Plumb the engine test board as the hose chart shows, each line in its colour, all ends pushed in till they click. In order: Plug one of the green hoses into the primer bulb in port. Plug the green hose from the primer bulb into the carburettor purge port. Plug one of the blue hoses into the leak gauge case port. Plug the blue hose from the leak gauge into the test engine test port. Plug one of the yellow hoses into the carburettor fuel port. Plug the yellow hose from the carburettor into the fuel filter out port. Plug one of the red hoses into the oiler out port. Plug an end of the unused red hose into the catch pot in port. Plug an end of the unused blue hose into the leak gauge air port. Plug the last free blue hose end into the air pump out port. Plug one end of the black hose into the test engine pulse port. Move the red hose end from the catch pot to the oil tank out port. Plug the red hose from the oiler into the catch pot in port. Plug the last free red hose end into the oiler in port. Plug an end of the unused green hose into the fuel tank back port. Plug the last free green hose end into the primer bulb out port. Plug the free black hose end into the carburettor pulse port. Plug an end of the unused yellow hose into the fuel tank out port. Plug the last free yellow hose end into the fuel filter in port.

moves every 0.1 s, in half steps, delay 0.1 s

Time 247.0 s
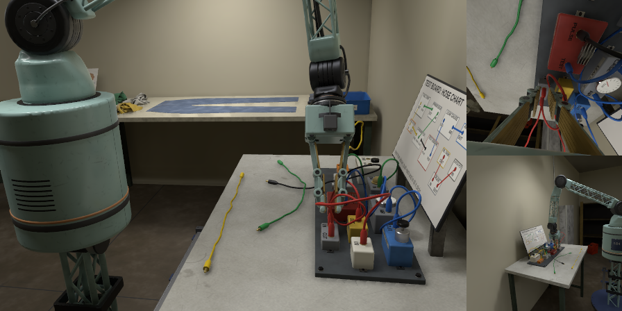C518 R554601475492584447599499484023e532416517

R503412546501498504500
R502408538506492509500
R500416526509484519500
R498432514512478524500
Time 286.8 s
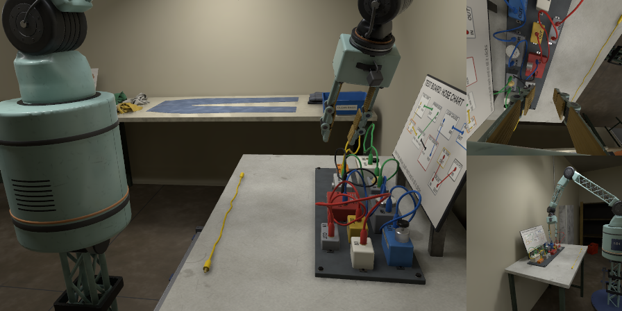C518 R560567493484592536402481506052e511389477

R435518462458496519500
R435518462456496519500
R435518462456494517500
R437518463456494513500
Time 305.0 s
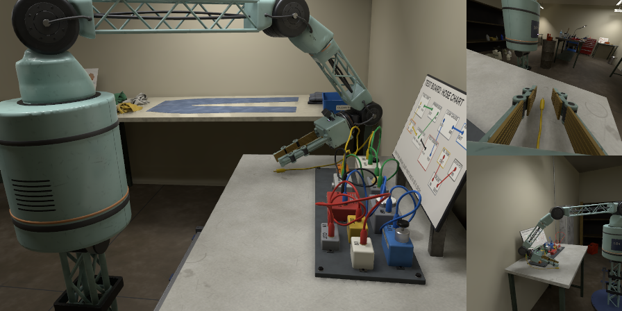C518 R539615588410541483482500598029e538498568

R502532500
R500522500
R500518500
hold
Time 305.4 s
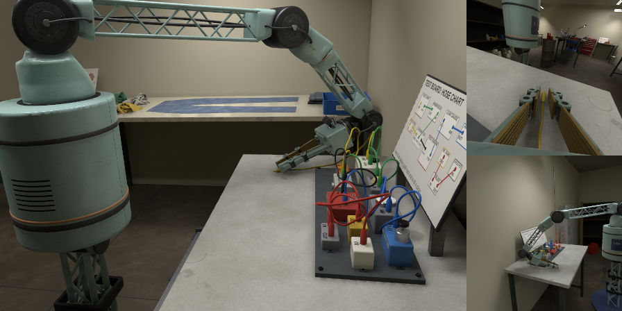C518 R540620588410540483482500598022e538504568

hold
hold
R500500500500500498478
hold
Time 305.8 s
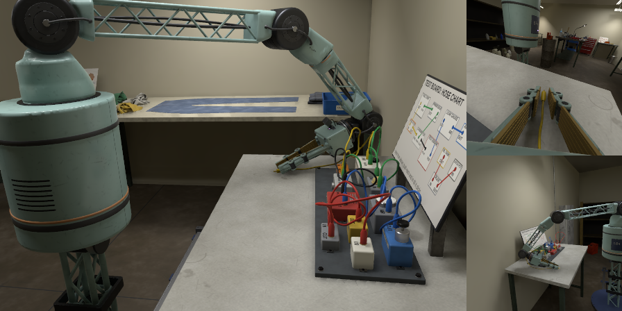C518 R540620588410541483482500598022e538504568

hold
hold
hold
hold
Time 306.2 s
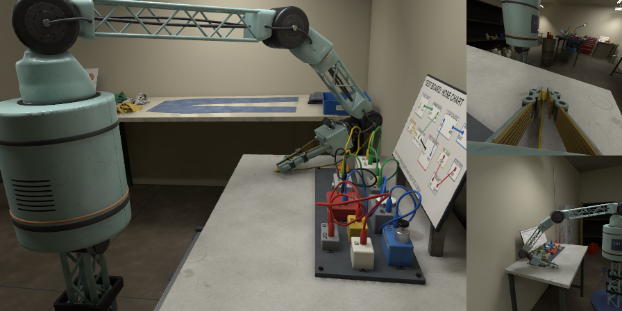C518 R540620588410541483482500598012e538503568

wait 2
R500492500
R500480500
R500460500500502498500
R500442500497504494500
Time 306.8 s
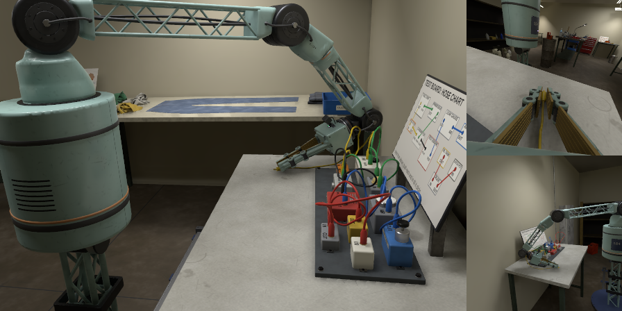C518 R540616588411542484482500598012e538499568

R500430500492510487500
R498426498489514482500
R498426498486516476500
R498428500486518474500
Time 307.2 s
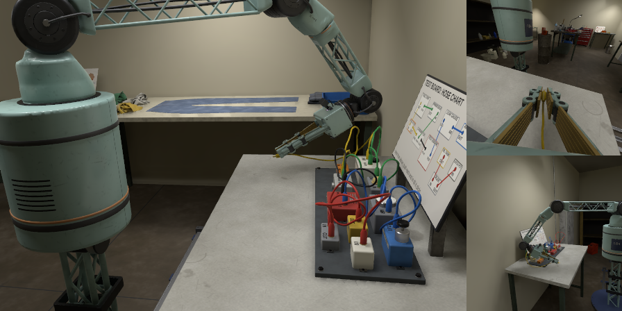C518 R539602588414550488492509599012e537473567

R500426500483520472500
R502426498483520470500
R508426497483520470500
R515428494483520470500
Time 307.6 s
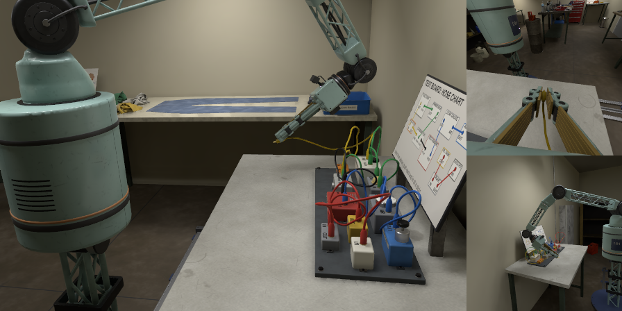C518 R539588588425566494509520598012e532443563

R527434492483522470500
R535440488483522472500
R544452487483520472500
R550462484483520472500
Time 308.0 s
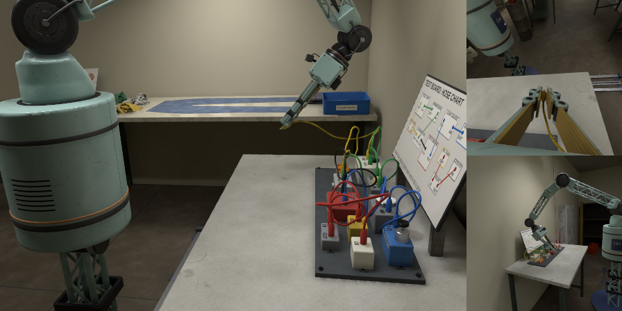C518 R546576586439579496529527592012e524421559

R554470483481520471500
R558476483481520471500
R558480483481520471500
R560482482483520468500
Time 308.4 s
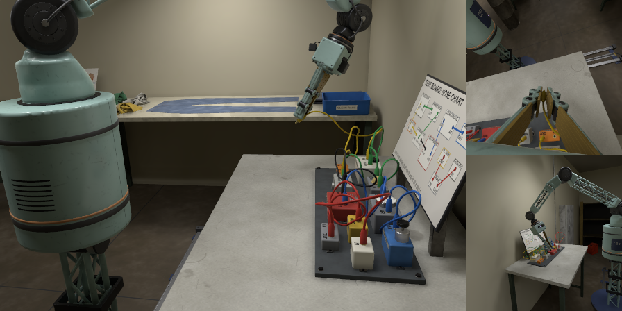C518 R557570582454589494549531582012e519411556

R558484483483520468500
R560482484483520468500
R560486484481520469500
R562486484481520469500
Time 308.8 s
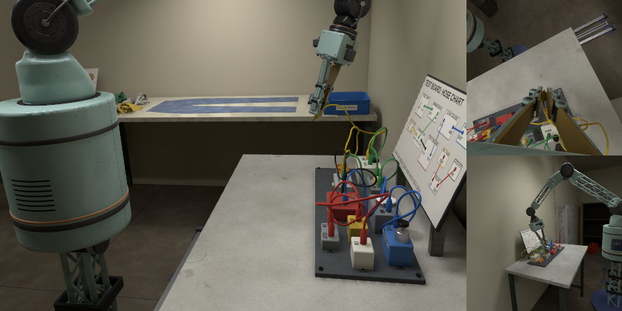C518 R570567578471595489566528569012e515404555

R560496484481520469500
R560508484481518469500
R552526486481520469500
R545544489480520467500
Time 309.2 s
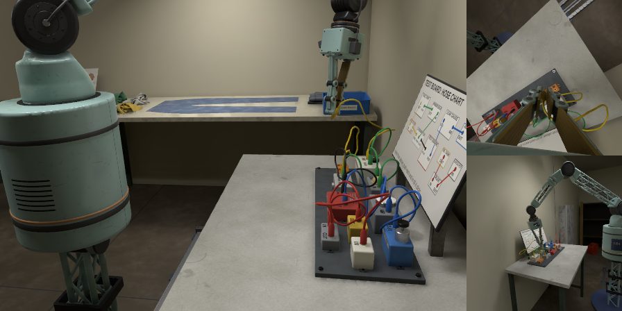C518 R582568575488597480581521555012e514404558

R530560495480520467500
R516568499480518467500
R504572501481518469500
R499574504483518470500
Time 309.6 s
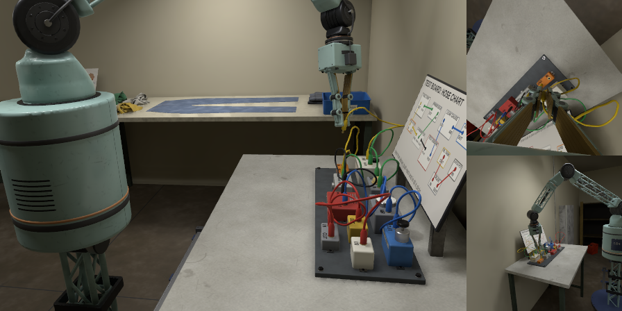C518 R586581574504595469591510540012e515411566

R499574504486514474500
R497574505489508482500
R498568502494504489500
R498560500
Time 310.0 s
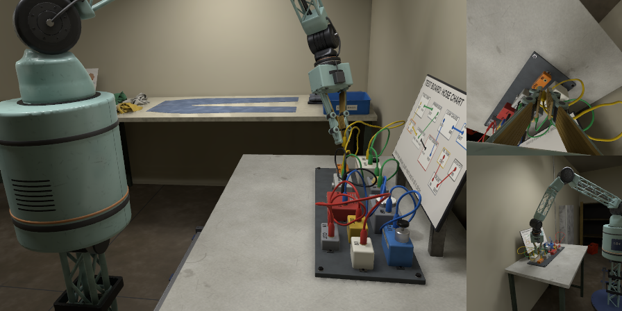C518 R586596575513591460595501532012e517422575

R498546500
R498536500
R498530500
R500526500
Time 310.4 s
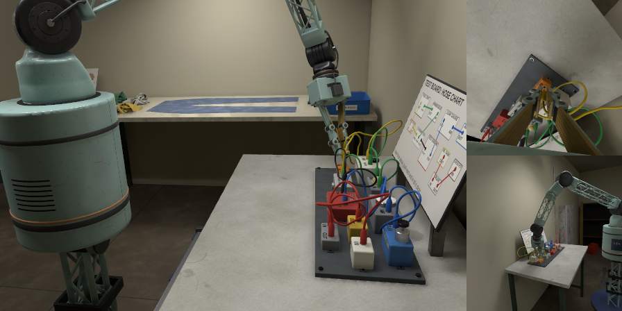C518 R586604575513591460595500532012e519428577

R500520500
R500516500
R500512500
hold
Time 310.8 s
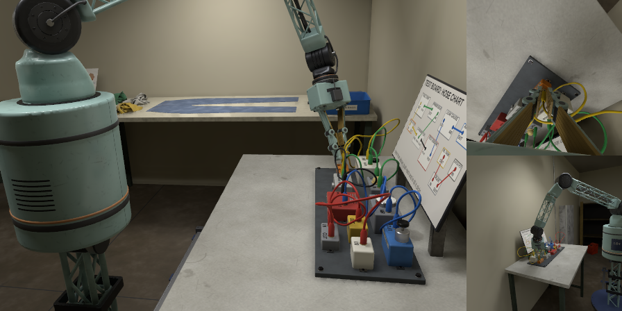C518 R586607575514591460595500532012e520430577

hold
hold
R500512498
R500520500
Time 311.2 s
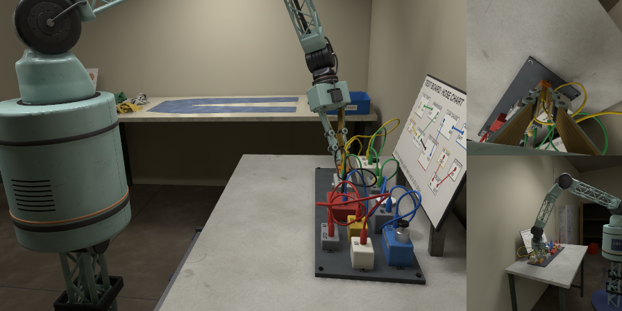C518 R586608575514591460595500532012e520431577

R500522500
hold
hold
hold
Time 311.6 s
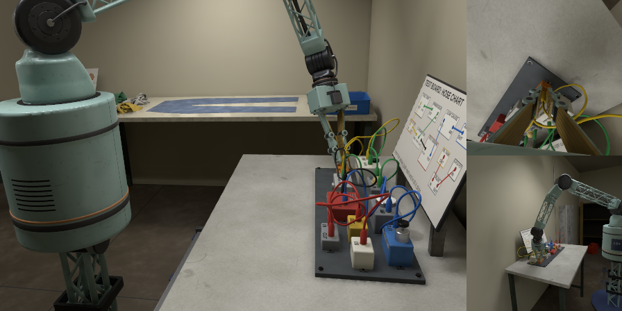C518 R586609575514591460595500532012e520432578

hold
R500504498
R500500498502500502510
hold
R500500500
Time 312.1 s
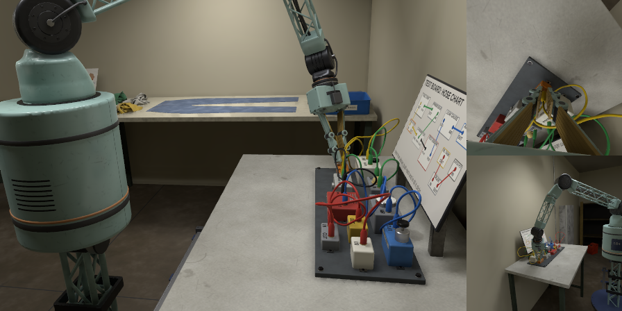C518 R586609575513591461595500532012e520432577

hold
hold
hold
R500498500
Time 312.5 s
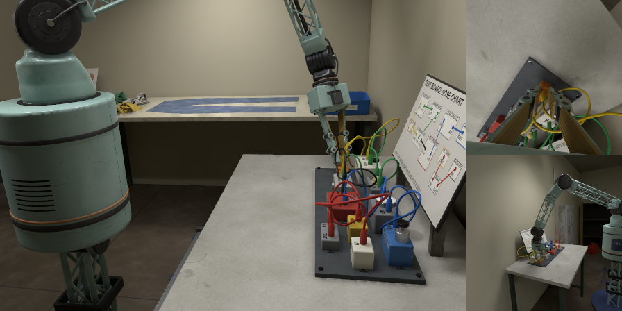C518 R586609575513591461595500532023e520432577

R499492504
R497480509
R495460517
R492444524
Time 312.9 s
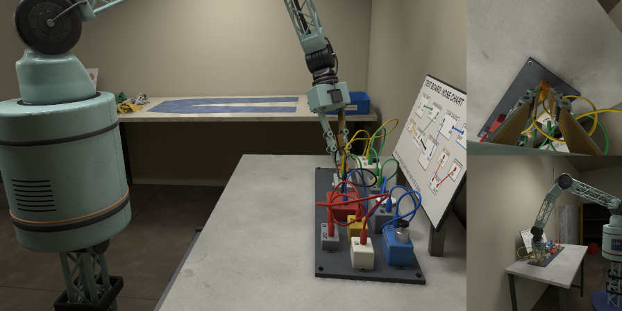C518 R586606576513591461595500532022e519429578

R488426528496496503500
R488422528493488505500
R492436524487480510500
R492458515482472515500
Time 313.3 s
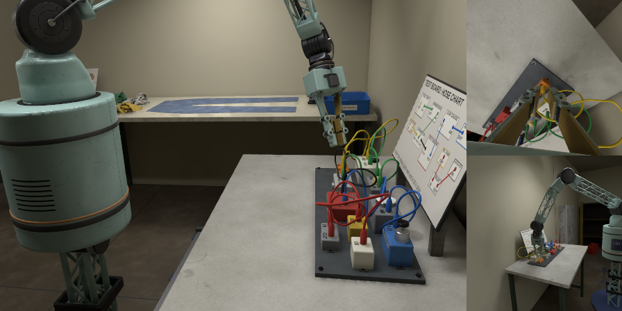C518 R583592581514590460593502538023e512419580

R497474509479468518500
R497480507479468518500
R497482505479468518500
R497484505480468515500
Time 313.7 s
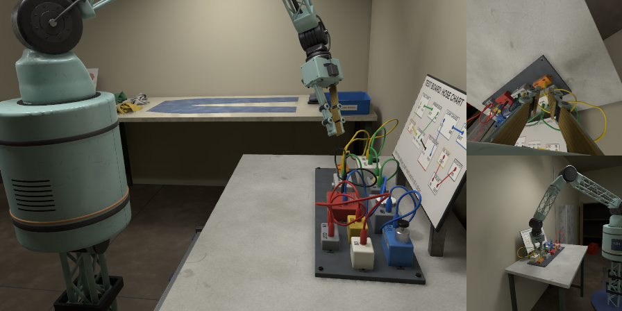C518 R582586583514586451581519556023e510420585

R499484504480468515500
R496486503480468515500
R496488503480466515500
R496488503480468515500
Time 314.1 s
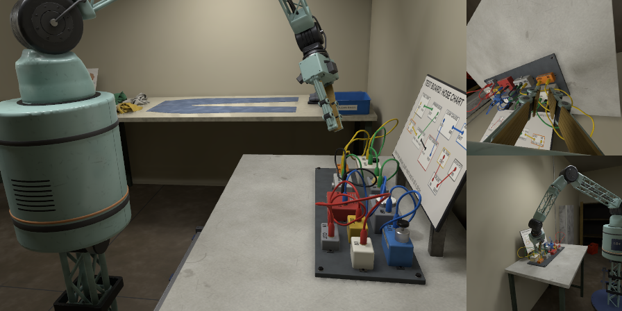C518 R582583584517581444562535570023e508422589

R496486503480468513500
R496488503480468513500
R494488501480468515500
R496486501480468515500
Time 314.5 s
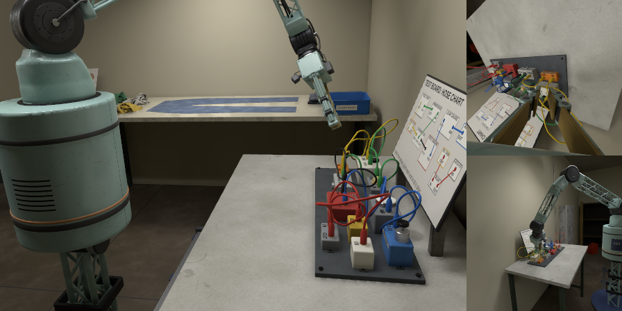C518 R581580585522575438540551576023e505422593

R498486502480466515500
R496486503480466515500
R494486499482468515500
R495488497482468515500
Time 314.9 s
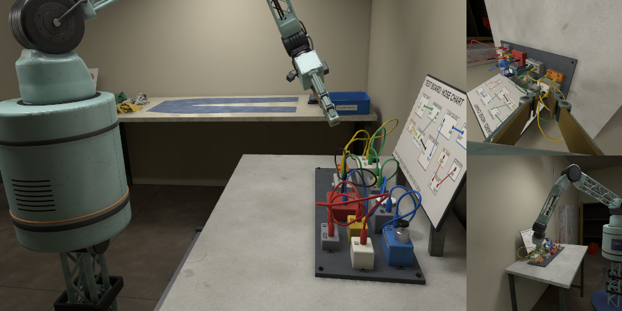C518 R580577585529570435515564575023e502422596

R496486499480468513500
R494486499480468513504
R494486499480468515500
R493486495482468515509
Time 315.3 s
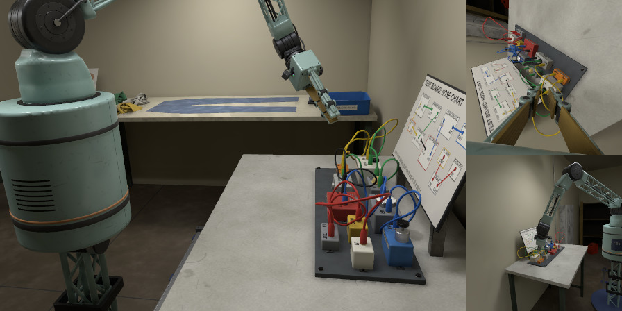C518 R579574584537565434490574567023e499420599

R495486497482468515500
R493488497480468515505
R491488495480468515500
R489490494482468515505
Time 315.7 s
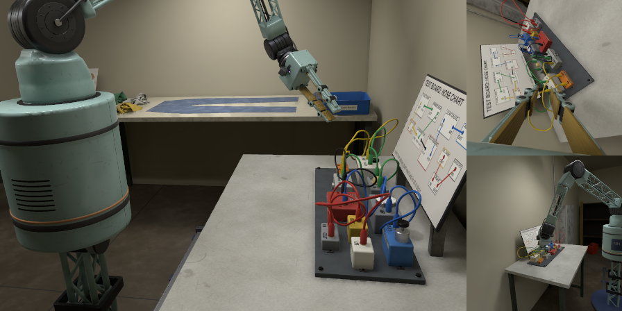C518 R578571584546561435467579552037e496417599

R489488492482468515500
R489490492482468515505
R489490492482468515500
R489492492480468515505
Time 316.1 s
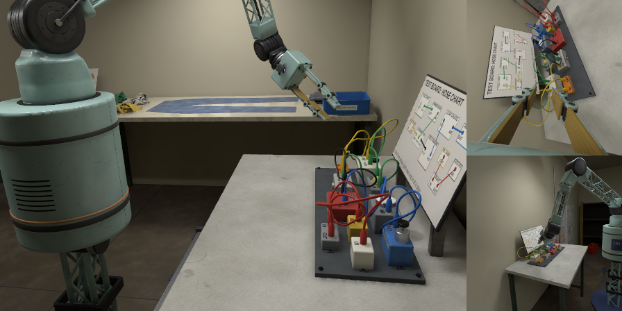C518 R576569582554559440449580531047e493412599

R488494490480468517500
R486494490482470517505
R486492490482470515500
R486494490482468515505
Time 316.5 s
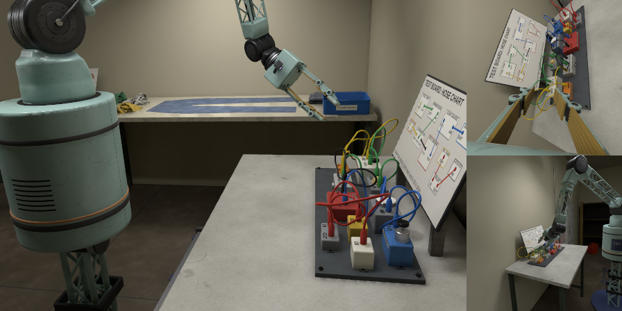C518 R573568580561558446435576507057e491408598

R486498490482468517500
R488498488482468517505
R488496488482468515500
R486498488482468515505
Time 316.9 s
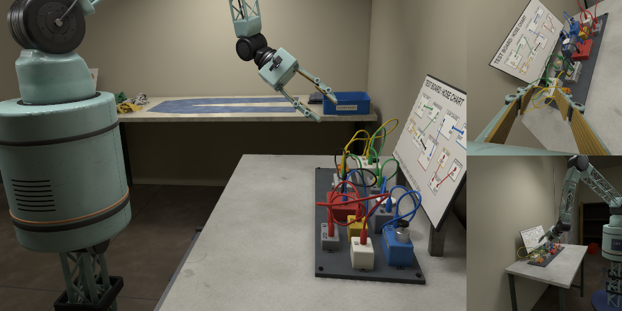C518 R571567578567558453428567481067e490404595

R486498488482468517500
R488498490482468517505
R488498490482470515500
R486500490482470515500
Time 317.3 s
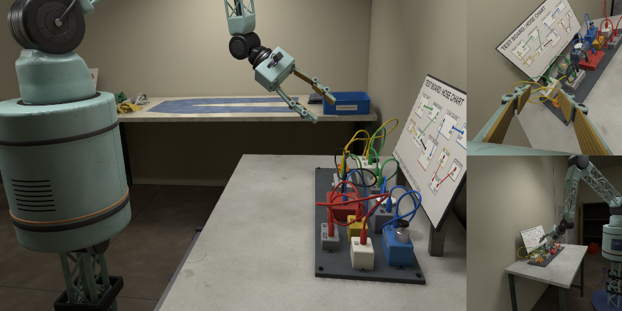C518 R568567576570560462429555456077e490400591

R486500488482468517500
R488500488482468517500
R490500487482468517500
R488500490482468517503
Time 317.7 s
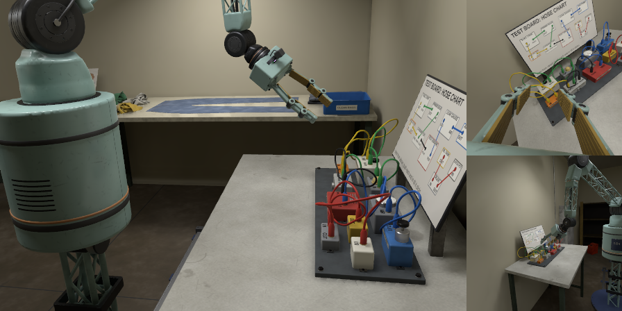C518 R565567573571564470436540434077e490396586

R488500488482468517500
R488500488484468517500
R486502488484468517500
R486502486482468517500
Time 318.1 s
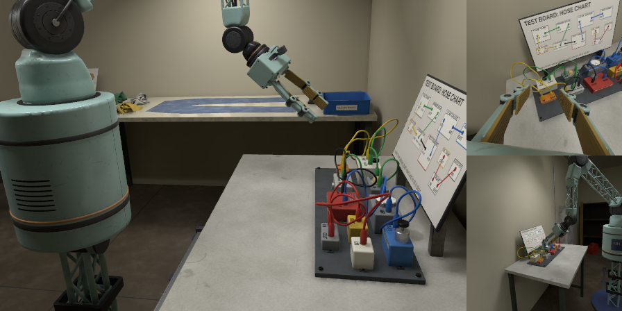C518 R563567571570568478450524416080e491391579

R483502484482468517500
R481502485484468517500
R476502479484470517500
R472504476486474514500
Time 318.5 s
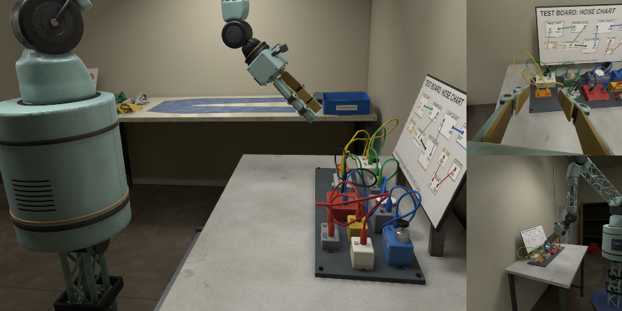C518 R559567568566573484469507405080e492387573

R465506473491482509500
R461506470497492505500
R466506475
R477506483500500502500
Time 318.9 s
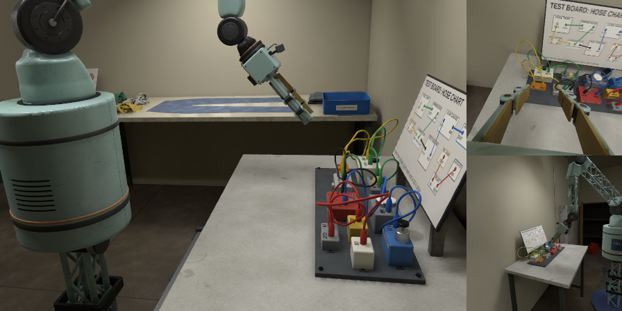C518 R551568562564576488480501402080e492386569

R489504492
hold
hold
R500500500
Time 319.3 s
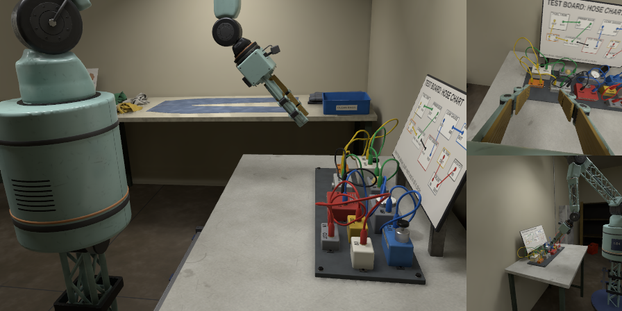C518 R549569561563577488480501402080e493386569

hold
hold
hold
hold
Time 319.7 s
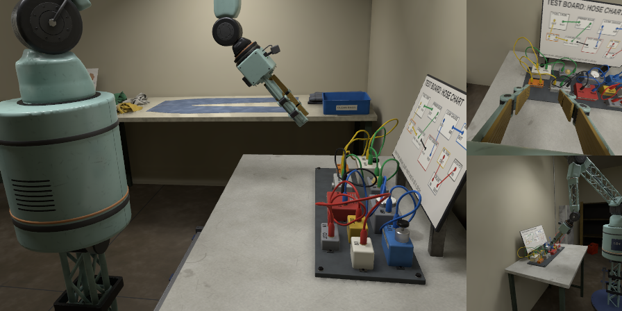C518 R549569561563577488480501402080e492386569

hold
hold
hold
hold
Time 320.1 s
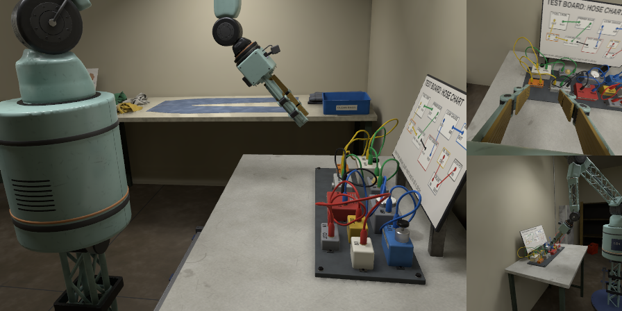C518 R549569561563577488480501402080e492386569

done
